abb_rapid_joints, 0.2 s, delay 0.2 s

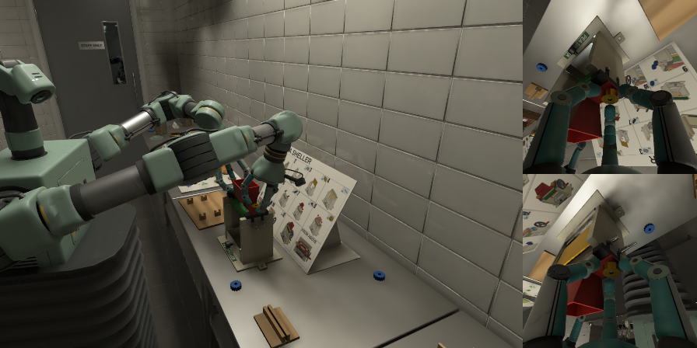R joints 107 -7 -111 40 -84 119 -31, 544 60 195, -29 13 -95, -79 -58 17, 32, tips 0 -24 147, 21 12 146, -21 12 147. L joints 114 50 -102 116 -112 89 135, 498 209 194, 29 -14 -95, -7 98 -16, 32, tips 0 24 147, 21 -12 146, -21 -12 146. Torso joints 392. Base. Camera 428 -771 618, 14 92 -37, 99 -16 -2
T_ROB_R: MoveAbsJ [107.2,-7.1,-111.1,39.5,-84.4,118.5,-31.1], vmax, fine, tool0;
T_ROB_R: g_MoveTo 32.1;
T_ROB_R: Set_thumb [0.0,-23.9,146.7];
T_ROB_R: Set_index [20.6,12.1,146.4];
T_ROB_R: Set_middle [-21.2,12.0,147.0];
T_ROB_L: MoveAbsJ [113.9,49.9,-102.0,116.0,-112.1,89.3,135.0], vmax, fine, tool0;
T_ROB_L: g_MoveTo 32.1;
T_ROB_L: Set_thumb [0.0,24.2,146.8];
T_ROB_L: Set_index [20.7,-12.1,146.3];
T_ROB_L: Set_middle [-20.8,-11.9,146.5];
Set_torso [391.9];
Set_base [0.0,0.0,0.0];

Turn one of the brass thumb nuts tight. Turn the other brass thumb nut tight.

T_ROB_R: MoveAbsJ [107.3,-6.5,-110.8,40.9,-84.4,117.8,-30.1], vmax, fine, tool0;
T_ROB_R: g_MoveTo 32.4;
T_ROB_R: Set_index [20.7,12.2,146.3];
T_ROB_R: Set_middle [-20.7,12.3,147.0];
T_ROB_L: MoveAbsJ [113.9,49.9,-102.0,116.0,-112.0,89.2,134.9], vmax, fine, tool0;
T_ROB_L: g_MoveTo 31.7;
T_ROB_L: Set_index [20.8,-12.2,146.3];
T_ROB_L: Set_middle [-20.5,-12.0,146.8];
Set_base [0.1,0.0,0.0];
